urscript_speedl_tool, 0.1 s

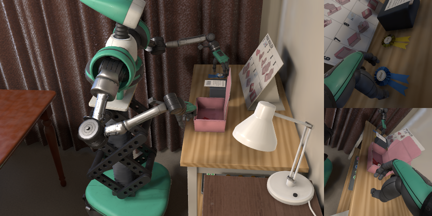R 52 858 1278, 8 98 16, 43 -18 88, 31, tips 15 24 124, 24 70 125, 6 70 125, -10 40 66, -22 39 59. L 306 974 1975, 0 100 0, -61 0 79, 80, tips 14 1 124, 23 -94 126, 6 -94 125, -10 -40 66, -22 -39 60. Base. Camera 1798, -3 52 85, 100 5 0

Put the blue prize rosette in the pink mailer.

speedl(in_tool([0.000, 0.000, 0.000, 0.00, 0.00, 0.00]), a=5) # right
rq_move(173) # right
set_thumb([0.000, 0.000, 0.000]) # right
set_index([0.000, 0.000, 0.000]) # right
set_middle([0.000, 0.000, 0.000]) # right
set_ring([0.000, 0.000, 0.000]) # right
set_little([0.000, 0.000, 0.000]) # right
speedl(in_tool([-0.002, 0.000, 0.026, 0.00, 0.00, 0.00]), a=5) # left
rq_move(41) # left
set_thumb([0.000, 0.000, 0.000]) # left
set_index([0.000, 0.000, 0.000]) # left
set_middle([0.000, 0.000, 0.000]) # left
set_ring([0.000, 0.000, 0.000]) # left
set_little([0.000, 0.000, 0.000]) # left
set_base([0.000, 0.000, 0.00])
